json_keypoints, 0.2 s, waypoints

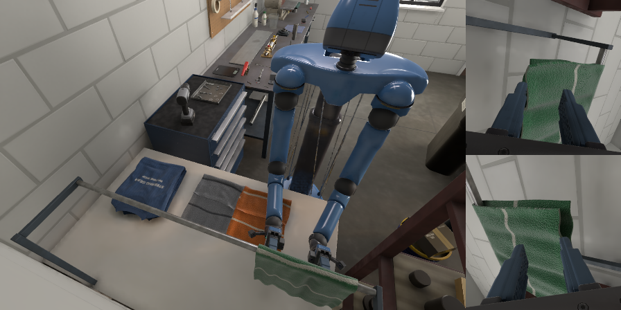R 757 -99 1056, 83 9 56, 56 0 -83, 41. L 754 87 1038, 81 4 59, -59 0 81, 41. Base. Camera 1064 -111 1902, -63 -25 -74, -35 94 -2
{"right": {"points": [657.9, -110.2, 989.1, 740.1, -99.4, 1081.0, 773.9, -99.3, 1030.8]}, "left": {"points": [656.7, 82.7, 967.9, 735.9, 87.2, 1062.8, 771.5, 87.4, 1013.8]}, "base": [0.0, 0.0, 0.000]}

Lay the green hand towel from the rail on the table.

{"right": {"points": [660.6, -111.0, 988.4, 742.8, -100.2, 1080.3, 776.6, -100.0, 1030.1]}, "left": {"points": [659.4, 81.9, 967.9, 738.7, 86.4, 1062.8, 774.2, 86.6, 1013.8]}, "base": [0.0, 0.1, 0.000]}
